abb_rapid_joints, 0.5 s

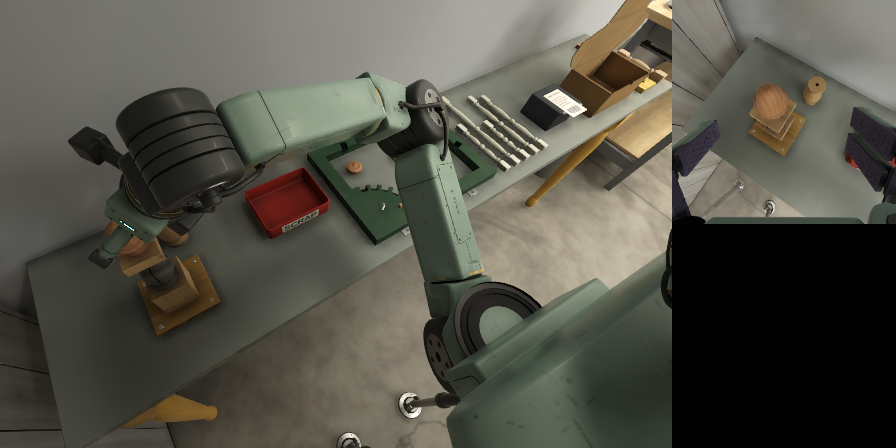R joints 15 115 -55 109 -87 97 64, 574 351 305, 47 35 -81, 59 -81 0, 120. Torso joints 618. Base. Camera 258 264 690, 43 -31 -85, -48 -87 8
MoveAbsJ [14.8,114.9,-54.9,109.2,-87.0,97.5,64.3], vmax, fine, tool0;
g_MoveTo 120.0;
Set_torso [617.9];
Set_base [0.0,0.0,0.0];

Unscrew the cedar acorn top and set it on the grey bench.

MoveAbsJ [13.1,114.6,-55.3,108.3,-85.6,99.2,65.0], vmax, fine, tool0;
Set_torso [618.7];
